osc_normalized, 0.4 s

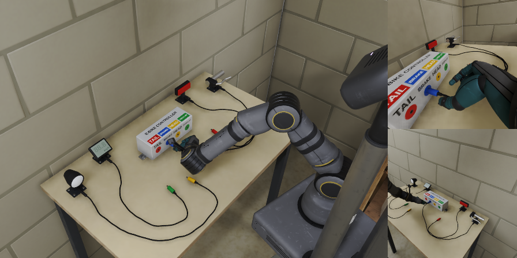R 524 220 64, 73 18 -66, 24 -97 0, 20, tips 13 16 105, 12 61 105, 5 38 56. Base. Camera -270 753 1067, 58 -43 -69, -59 -81 1

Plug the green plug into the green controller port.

[-0.494, 0.314, -0.008, 0.011, -0.032, -0.104, 0.20, 0.002, -0.005, 0.000, 0.001, 0.015, 0.001, 0.000, -0.001, 0.027, 0.000, 0.000, 0.000]
